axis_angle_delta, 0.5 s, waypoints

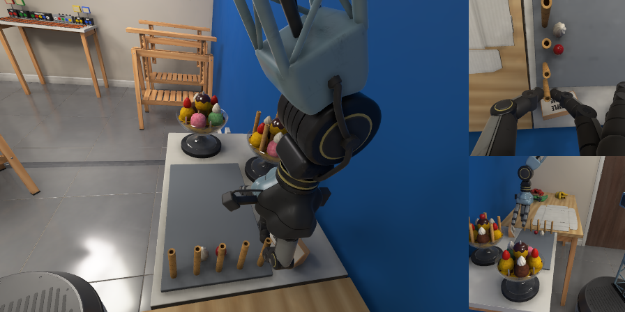R 714 -260 92, 2 5 -100, 34 94 5, 9, tips 0 -17 177, 30 125 157, 0 15 179, -30 125 157. Camera 508 -415 462, 44 68 -59, 88 -46 12

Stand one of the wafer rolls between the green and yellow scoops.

position: 0.0 0.0 1.2; gripper: 0.0; thumb: 0.0 1.0 -0.5; index: 0.0 -1.4 1.1; middle: 0.0 -1.6 -0.7; ring: 0.0 -1.4 1.1
